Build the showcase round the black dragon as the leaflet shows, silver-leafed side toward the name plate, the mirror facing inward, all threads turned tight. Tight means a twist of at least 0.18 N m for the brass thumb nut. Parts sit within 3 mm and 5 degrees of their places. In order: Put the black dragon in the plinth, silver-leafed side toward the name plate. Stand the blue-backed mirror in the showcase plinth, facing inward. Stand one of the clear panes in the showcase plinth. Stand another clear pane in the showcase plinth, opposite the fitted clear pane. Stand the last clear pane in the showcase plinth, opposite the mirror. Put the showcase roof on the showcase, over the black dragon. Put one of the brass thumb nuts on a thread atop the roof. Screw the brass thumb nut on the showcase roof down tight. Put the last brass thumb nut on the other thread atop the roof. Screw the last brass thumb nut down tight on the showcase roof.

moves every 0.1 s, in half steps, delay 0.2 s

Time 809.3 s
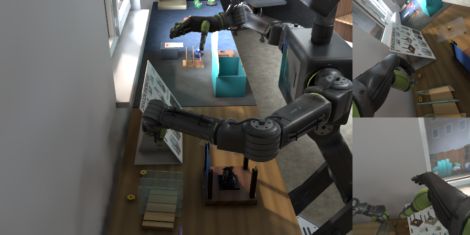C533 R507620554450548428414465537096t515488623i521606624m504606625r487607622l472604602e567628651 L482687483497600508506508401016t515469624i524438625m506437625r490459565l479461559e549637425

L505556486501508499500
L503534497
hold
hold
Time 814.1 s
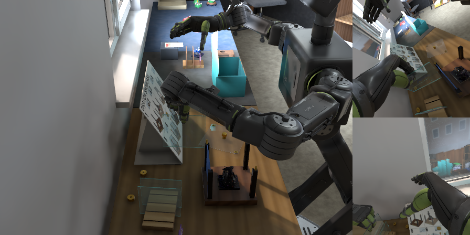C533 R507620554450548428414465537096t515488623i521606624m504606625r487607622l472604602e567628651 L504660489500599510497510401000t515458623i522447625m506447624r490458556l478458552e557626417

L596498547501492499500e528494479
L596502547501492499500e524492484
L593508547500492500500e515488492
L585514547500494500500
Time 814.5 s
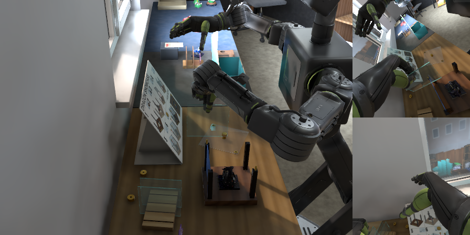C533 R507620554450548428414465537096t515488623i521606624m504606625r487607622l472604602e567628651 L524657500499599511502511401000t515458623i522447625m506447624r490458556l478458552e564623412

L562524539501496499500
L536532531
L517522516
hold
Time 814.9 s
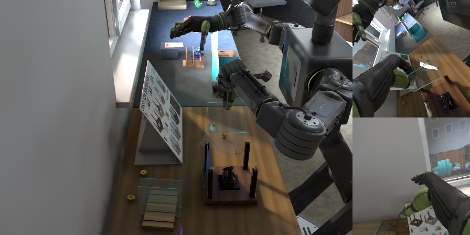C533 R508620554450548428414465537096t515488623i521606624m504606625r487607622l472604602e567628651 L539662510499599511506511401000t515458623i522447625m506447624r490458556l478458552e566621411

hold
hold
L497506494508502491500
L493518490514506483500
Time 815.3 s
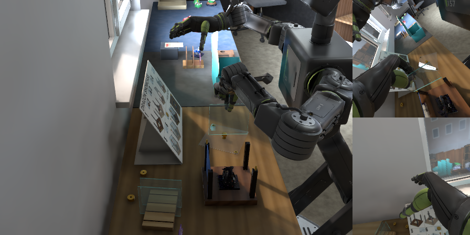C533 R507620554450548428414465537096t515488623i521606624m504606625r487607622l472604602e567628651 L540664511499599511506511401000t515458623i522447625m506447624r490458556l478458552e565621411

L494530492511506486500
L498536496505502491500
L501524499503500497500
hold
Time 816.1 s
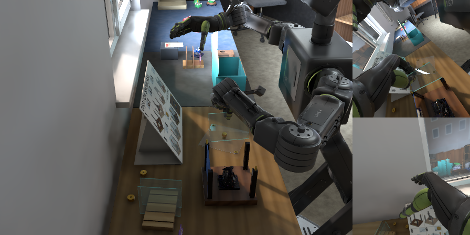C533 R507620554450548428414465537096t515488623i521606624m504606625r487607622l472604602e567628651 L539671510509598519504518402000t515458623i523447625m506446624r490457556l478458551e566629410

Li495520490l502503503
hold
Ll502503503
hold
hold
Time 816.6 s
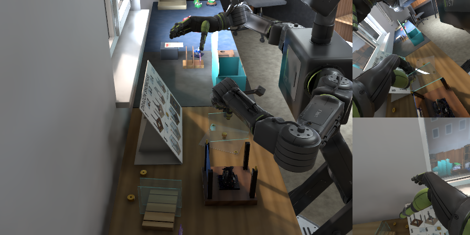C533 R507620554450548428414465537096t515488623i521606624m504606625r487607622l472604602e567628651 L539671510509598519504518402000t515458623i523447625m506447624r490457556l479461553e566629410

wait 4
L503500500
L503504500500498500500
L503508500497496500500
L501510501
L502508504
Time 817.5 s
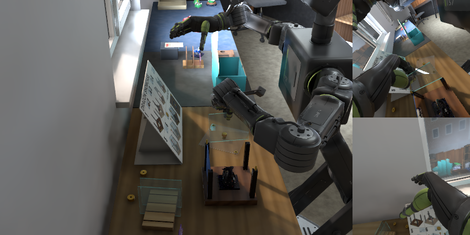C533 R507620554450548428414465537096t515488623i521606624m504606625r487607622l472604602e567628651 L539672510509598519505518402000t515458623i523447625m506447624r490457556l479462554e566629410

L501506499
L500502494
L500500497
L499498504
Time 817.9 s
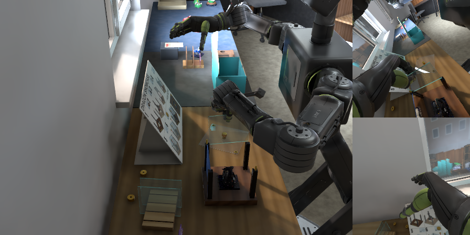C533 R507620554450548428414465537096t515488623i521606624m504606625r487607622l472604602e567628651 L539674510509598518506517402000t515458623i523447625m506447624r490457556l479462554e565629410

L500498503
L501498496e503492500
L500498497
L500496506
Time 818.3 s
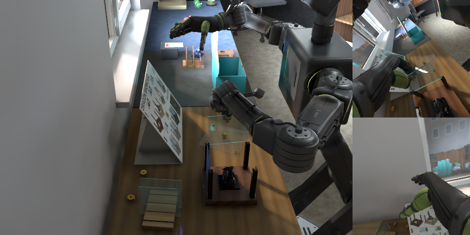C533 R507620554450548428414465537096t515488623i521606624m504606625r487607622l472604602e567628651 L539674510509598518506517402000t515458623i523447625m506447624r490457556l479462554e565630410

L500496503
L500498494
L500500497501500501500
L502502504
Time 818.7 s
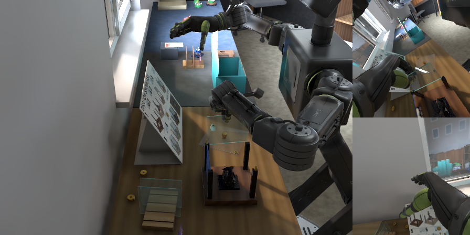C533 R507620554450548428414465537096t515488623i521606624m504606625r487607622l472604602e567629651 L538674510509598518506517402000t515458623i523447625m506447624r490457556l479462554e565628411

L503500503
L504500496499500501500
L503500497500500503500
L503500506
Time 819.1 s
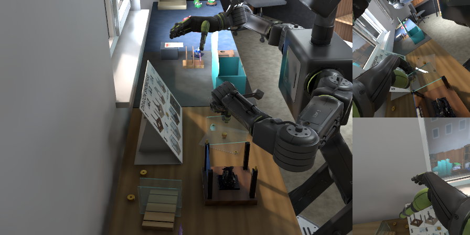C533 R507620554450548428414465537096t515488623i521606624m504606625r487607622l472604602e567629651 L538675509508598518506517402000t515458623i523447625m506447624r490457556l479462554e565629410

L503500503
L504500496499500501500
hold
L503500503500500503500
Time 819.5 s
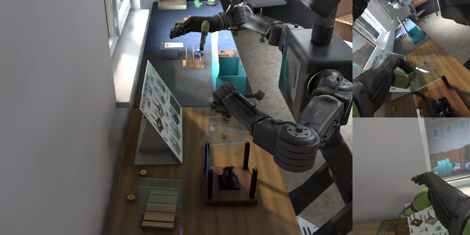C533 R507620554450548428414465537096t515488623i521606624m504606625r487607622l472604602e567629651 L538675510507598518506518402000t515458623i523447625m506447624r490457556l479462554e565629410

hold
L503500497
L504500496
L506500503
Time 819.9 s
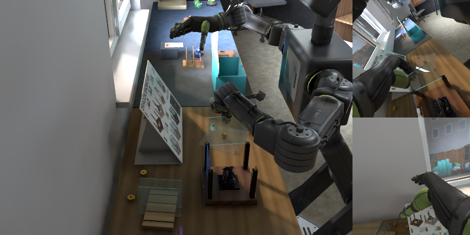C533 R507620554450548428414465537096t515488623i521606624m504606625r487607622l472604602e567629651 L538676510506598518505518402000t515458623i523447625m506447624r490457556l479462554e565629410

L504502504500500503500
L504504501
L504504498
L506504500
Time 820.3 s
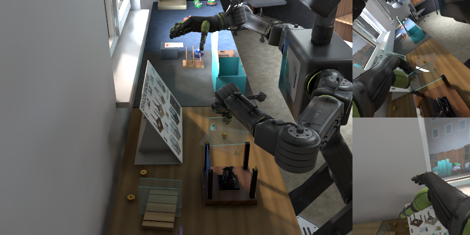C533 R507620554450548428414465537096t515488623i521606624m504606625r487607622l472604602e567629651 L539676510505598518505518402000t515458623i523447625m506447624r490457556l479462554e566629410

L506504500500500503500
hold
L503498500500500500500
hold
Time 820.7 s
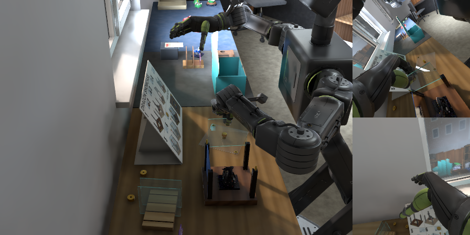C533 R507620554450548428414465537096t515488623i521606624m504606625r487607622l472604602e567629651 L539678510503598518505518402000t515458623i523447625m506447624r490457556l479462554e566630409

hold
L503504500500500503500
L507514498500500506500
L508532500500500506500
L508550500
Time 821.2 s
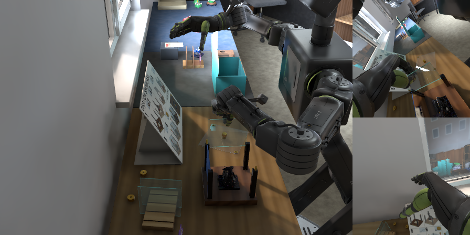C533 R507620554450548428414465537096t515488623i521606624m504606625r487607622l472604602e567629651 L540679510502598518505518402000t515458623i523447625m506447624r490457556l479462554e567631409

L504562501
L503568500501500501500e493522507
L503566500
L503560503
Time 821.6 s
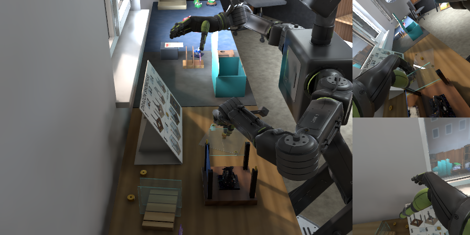C533 R507620554450548428414465537096t515488623i521606624m504606625r487607622l472604602e567629651 L540691510501598518504518402000t515458623i523447625m506447624r490457556l479462554e566634409

L503548503
L504528501
L503512500
L501504501
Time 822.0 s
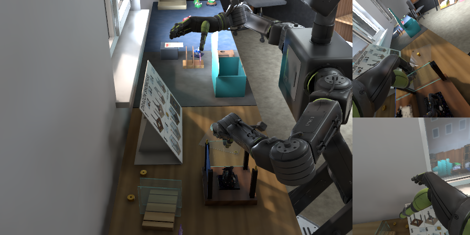C533 R507620554450548428414465537096t515488623i521606624m504606625r487607622l472604602e567628651 L541703510500598518504518402000t515458623i523447625m506447624r490457556l479462554e565639410

hold
hold
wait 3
L501496501500498500500
hold
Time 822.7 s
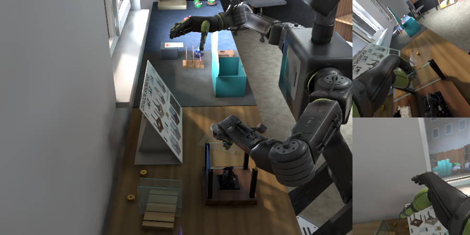C533 R507620554450548428414465537096t515488623i521606624m504606625r487607622l472604602e567628651 L541704510500598518504518402000t515458623i523447625m506447624r490457556l479462554e565640411

hold
Lt506465480i496519490m498519488l500500501
Lt502482492i498509496m499509495
Lt500501500i501500500m500500501l501500500
Lt500502500i501498500m500498500l501500500
Lt500504500i500496500m500496500
Lt500506500i500492500m500492499r500502502l500500501
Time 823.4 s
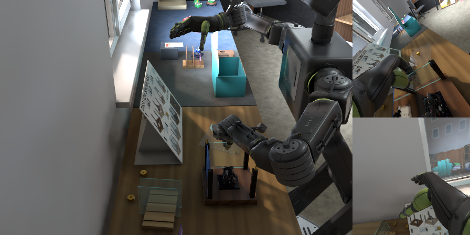C533 R507620554450548428414465537096t515488623i521606624m504606625r487607622l472604602e567628651 L540704510500598518505518402000t514461624i524446625m506446625r490457556l479462554e565640411

Lt501507500m500493500r500501504l500499503
Lm500496500r501503504l500500503
Lt500502501m500499501r500501505
L503486500r500500504l501500501
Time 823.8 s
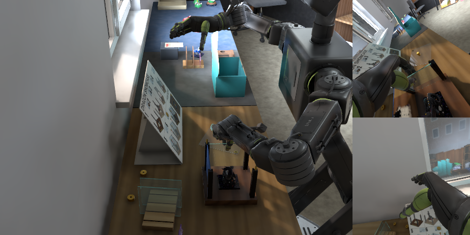C533 R507620554450548428414465537096t515488623i521606624m504606625r487607622l472604602e567628651 L541704510500598518505518402012t515466624i524439625m506439625r490458558l479462555e565640411

L503464500r500500504l501499501
L503442500r500500502
L503426500r500500502l500499501
L501438499r500500502
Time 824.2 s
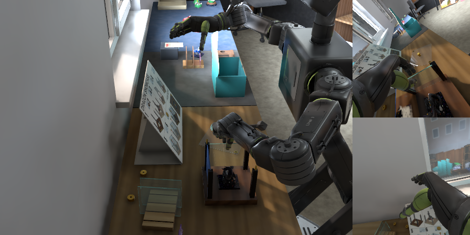C533 R507620554450548428414465537096t515488623i521606624m504606625r487607622l472604602e567628651 L540701510500598518505518402016t515469624i524438625m506438625r490459563l479462558e565639410

L503470500l500500501
Ll500500501
hold
hold
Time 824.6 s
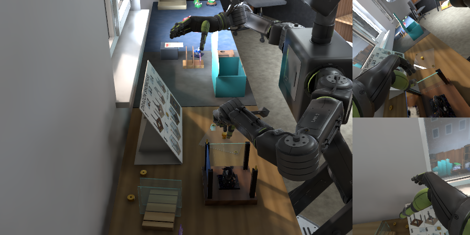C533 R507620554450548428414465537096t515488623i521606624m504606625r487607622l472604602e567628651 L541689510500598518505518402016t515468625i524438625m506438626r490460566l479461559e567635409

L503498500
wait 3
L483486486499502501500e501490499
L462472473499504504500e505486494
L445462459497504506500
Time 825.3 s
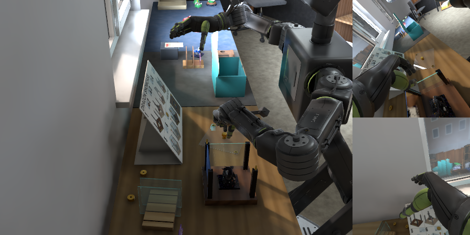C533 R507620554450548428414465537096t515488623i521606624m504606625r487607622l472604602e567628651 L541689510500598518505518402016t515468625i524438625m506438626r490460566l479461559e567635409

L432462453496504507500
L423474447497504509500
L418492445497504509500
L418510445496504507500e486504506
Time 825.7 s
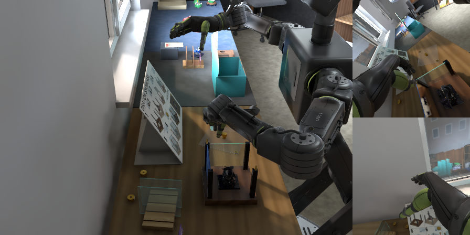C533 R507620554450548428414465537096t515488623i521606624m504606625r487607622l472604602e567628651 L527681500496599516501516401016t515468625i524438625m506438626r490460566l479461559e568633408

L419522446496504507500e479504513
L419526446497504509500
L422526446497504509500
L420526444497502509500
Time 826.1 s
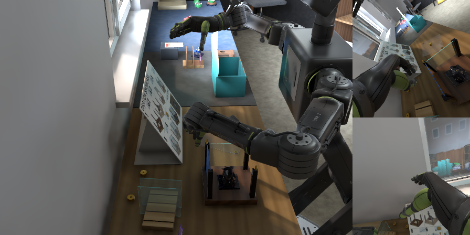C533 R507620554450548428414465537096t515488623i521606624m504606625r487607622l472604602e567628651 L510684489492599514498514401016t515468625i524438625m506438626r490460566l479461559e566633410

L420528444496502510500
L423532447495504509500
L429534453496504507500e459512538
L455542472
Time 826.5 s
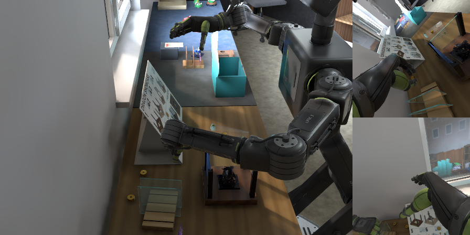C533 R507620554450548428414465537096t515488623i521606624m504606625r487607622l472604602e567628651 L493690476487598512495512401016t515468625i524438625m506438626r490460566l479461559e560638414

L483544489
L500530497
hold
hold
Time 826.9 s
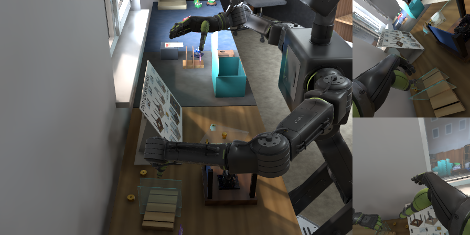C533 R507620554450548428414465537096t515488623i521606624m504606625r487607622l472604602e567628651 L482700469485598511492510401016t515468625i524438625m506438626r490460566l479461559e554642420

hold
L501516501496500502500
L500534503492500503500
L501540501493500502500
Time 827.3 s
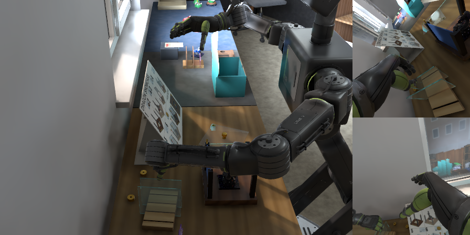C533 R507620554450548428414465537096t515488623i521606624m504606625r487607622l472604602e567628651 L482701469484598511492510401016t515468625i524438625m506438626r490460566l479461559e554642420

L503538500
L503522500
hold
hold
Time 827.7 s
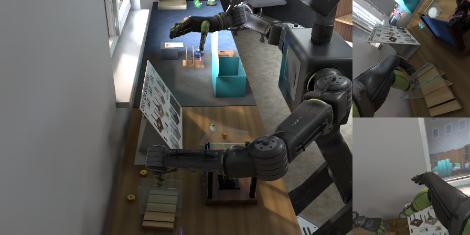C533 R507620554450548428414465537096t515488623i521606624m504606625r487607622l472604602e567628651 L482709468483598506492505400016t515468625i524438625m506438626r490460566l479461559e554645421

hold
Lt500494500i500505500m500505500
hold
Lt500494500i500505500m500506500
Lt500495500i500505500m500506500
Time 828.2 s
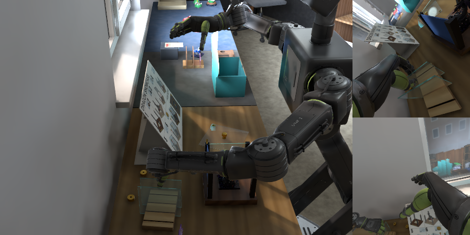C533 R507620554450548428414465537096t515488623i521606624m504606625r487607622l472604602e567628651 L482710468483598506492505400010t515466625i524440625m506440626r490460566l479461559e554646421

Lt500495500i500505500m500506500
Li500505500m500505500
Lt501490496i499504498m499505497r500500499
Lt503473488i497510495m499512493r500500497l500499498
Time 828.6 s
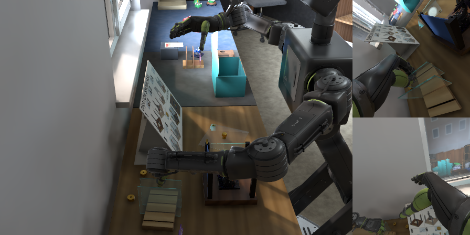C533 R507620554450548428414465537096t515488623i521606624m504606625r487607622l472604602e567628651 L482710468483598506492505400000t515461625i524446626m507446627r490460566l479461559e554646421

Lt506460477i495517491m498518488l501500497
Lt507459474i495519489m498520486r500500497l501499497
Lt506458474i493519490m497521486r500500497l501499497
Lr500500497
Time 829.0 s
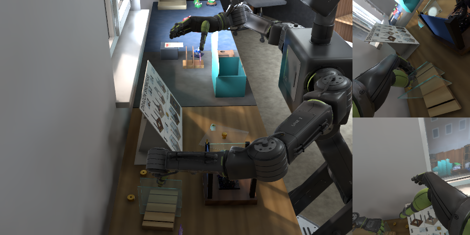C533 R507620554450548428414465537096t515488623i521606624m504606625r487607622l472604602e567628651 L482710468483598506492505400000t515459624i527448625m507447625r490460563l479461557e554646421

Lr500500497l500500498
Li493519490r500500497l500500498
hold
Lt507459475r500499498l500499498
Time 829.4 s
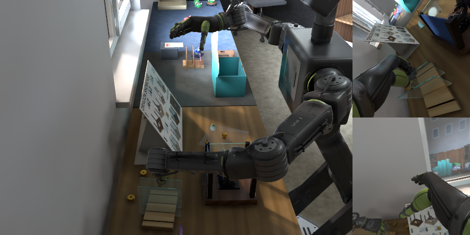C533 R507620554450548428414465537096t515488623i521606624m504606625r487607622l472604602e567628651 L482710468483598506492505400000t515458624i526447625m506447625r490460560l479460554e554646421

hold
L501490501
L501476501i496521490r499499498l500499499
L501452501
L504426501e498464493
